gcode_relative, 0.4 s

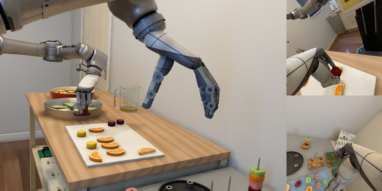R 502 -662 273, 0 0 -100, 71 -71 0, 104, tips 9 -10 133, 25 112 135, 7 113 135, -11 113 131. L 503 -35 110, 1 -1 -100, 64 77 0, 16, tips 15 -28 134, 16 -73 135, 7 -47 72, -11 -44 63. Base. Camera 187 -1065 385, 49 85 -19, 87 -49 7

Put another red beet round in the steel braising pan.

T1 G91 G1 X0.1 Y-0.4 Z-0.2
T2 G91 G1 X21.2 Y91.0 Z0.9 A0.0 B0.1 C2.2 S1.2
T2 M100 (middle) 0.1 -1.0 -3.7
T2 M100 (ring) 0.0 -0.2 -1.8
